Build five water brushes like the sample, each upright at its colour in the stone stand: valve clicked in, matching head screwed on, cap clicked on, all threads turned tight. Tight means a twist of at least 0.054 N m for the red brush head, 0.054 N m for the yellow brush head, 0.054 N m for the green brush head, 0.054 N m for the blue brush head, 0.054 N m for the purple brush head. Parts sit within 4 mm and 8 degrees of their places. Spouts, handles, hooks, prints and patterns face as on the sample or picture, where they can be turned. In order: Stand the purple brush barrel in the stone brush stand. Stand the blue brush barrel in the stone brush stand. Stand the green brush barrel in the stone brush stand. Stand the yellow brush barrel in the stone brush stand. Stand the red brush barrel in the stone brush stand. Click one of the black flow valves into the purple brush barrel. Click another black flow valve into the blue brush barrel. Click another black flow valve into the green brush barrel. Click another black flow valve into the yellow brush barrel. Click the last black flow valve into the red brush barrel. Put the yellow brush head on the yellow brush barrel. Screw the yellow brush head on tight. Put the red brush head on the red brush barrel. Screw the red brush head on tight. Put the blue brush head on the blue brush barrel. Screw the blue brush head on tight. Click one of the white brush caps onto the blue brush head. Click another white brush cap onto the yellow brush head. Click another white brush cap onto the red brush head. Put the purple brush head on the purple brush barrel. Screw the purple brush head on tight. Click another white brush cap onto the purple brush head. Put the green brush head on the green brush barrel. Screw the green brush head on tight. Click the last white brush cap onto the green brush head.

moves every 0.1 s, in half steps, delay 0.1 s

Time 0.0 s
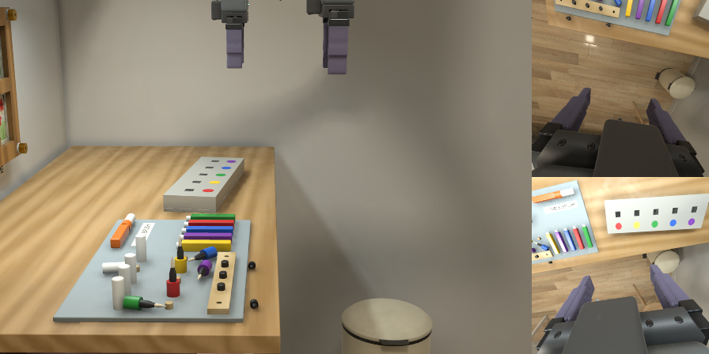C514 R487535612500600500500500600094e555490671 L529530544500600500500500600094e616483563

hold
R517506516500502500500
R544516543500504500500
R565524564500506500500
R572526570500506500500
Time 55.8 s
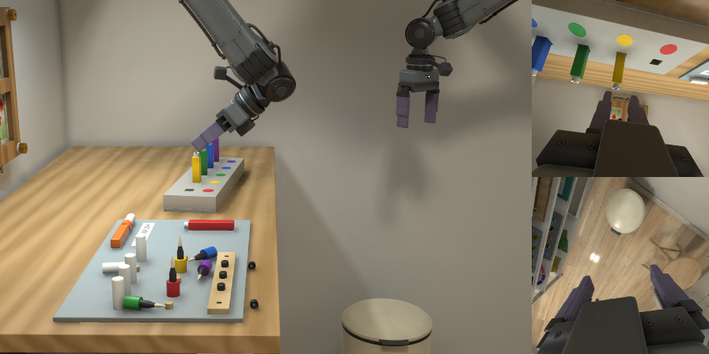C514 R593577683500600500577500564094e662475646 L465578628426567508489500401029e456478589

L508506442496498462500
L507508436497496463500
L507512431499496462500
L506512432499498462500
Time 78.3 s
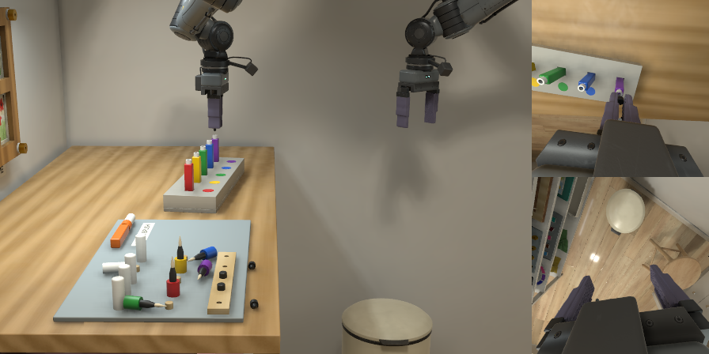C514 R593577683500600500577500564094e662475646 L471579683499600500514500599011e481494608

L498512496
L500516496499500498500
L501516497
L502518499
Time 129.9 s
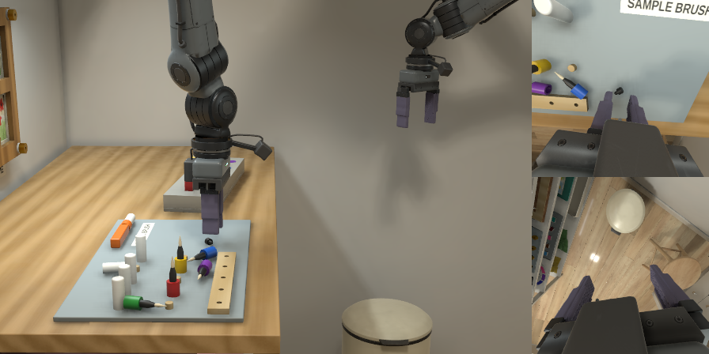C514 R593577683500600500577500564094e662475646 L479600550500600500520500598027e470459523

L504498498494568488500
L500496500487532480500
L500494500484516477500
L502494499480514474500
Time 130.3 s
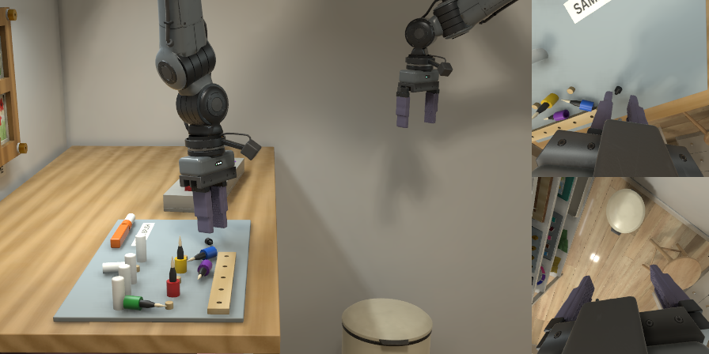C514 R593577683500600500577500564094e662475646 L479600550509599493560500580024e467459526

L500492500480512474500
L498492501478512475500
L497492499477514476500
L497492499477514478500
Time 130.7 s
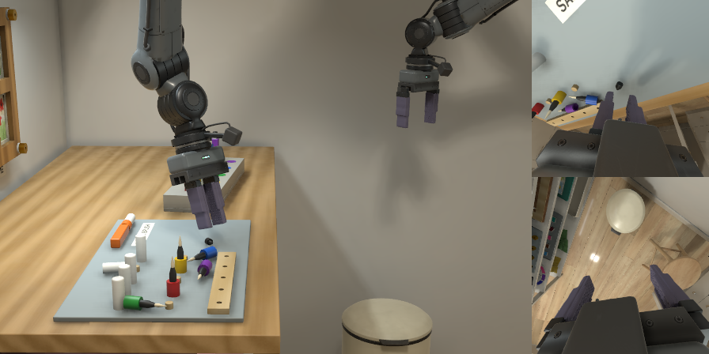C514 R593577683500600500577500564094e662475646 L479598549526594476568500574024e464464533

L497492499477514478500
L496492497477514476500
L496492500476514479500
L497492499477514481500
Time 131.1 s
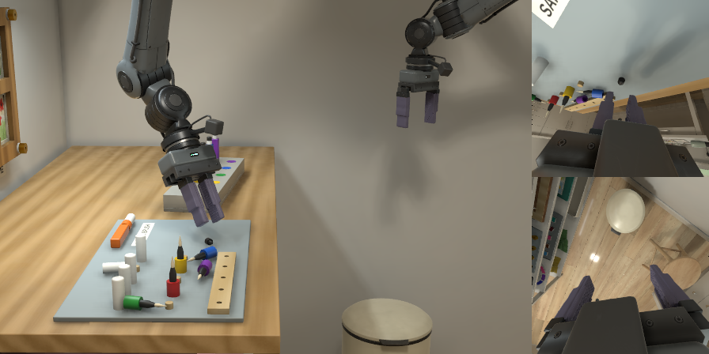C514 R593577683500600500577500564094e662475646 L478596549538583458575499566024e462472544

L499494498480512483500
L499494498483508489500
L499496498490504494500
hold
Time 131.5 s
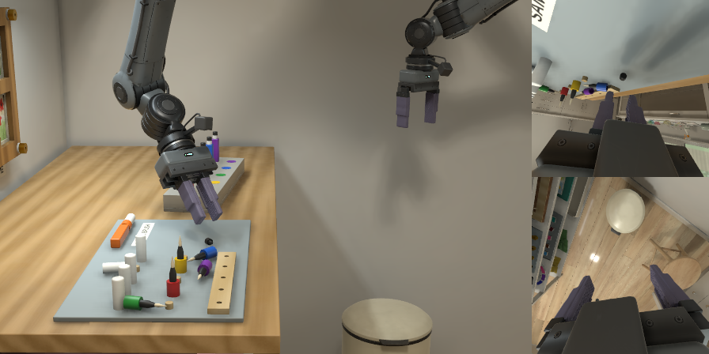C514 R593577683500600500577500564094e662475646 L478595549542571444580500560024e462480557

hold
hold
L500524500498498501500
L501544497498496501500
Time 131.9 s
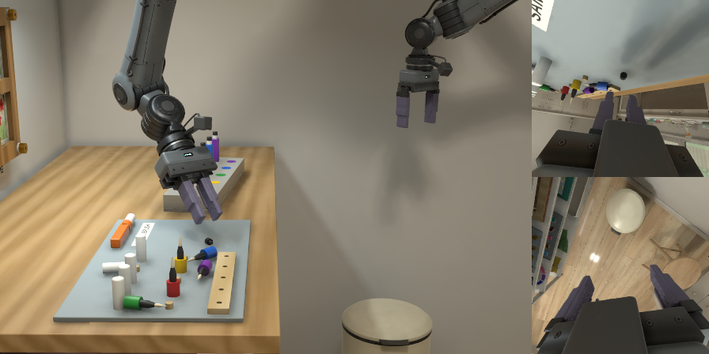C514 R593577683500600500577500564094e662475646 L478595549543571444580500560024e462481558

L504540500500496500500
L502526499
L497516499
L498512501
